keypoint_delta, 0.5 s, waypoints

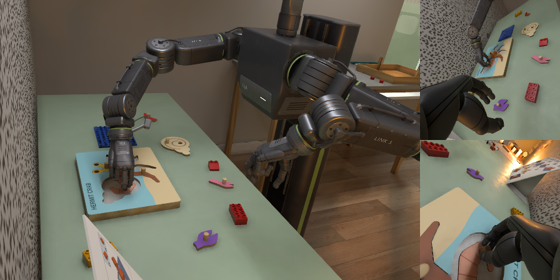R -162 534 812, -4 100 8, 32 9 -94, 8, tips 13 28 105, 20 48 105, 5 49 105, -8 34 53, -18 33 48. L 171 391 661, 0 100 0, 94 0 -35, 35, tips 13 -16 105, 20 -63 105, 5 -63 105, -8 -34 55, -18 -33 49. Base. Camera 573, 5 42 90, 99 -12 0

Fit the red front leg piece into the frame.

R486458549493498522512502474t500487499i500515500m500514500r500500501l500500501 L500500500496500501504500498t500500500i500500500m500501500r500500500l500500500
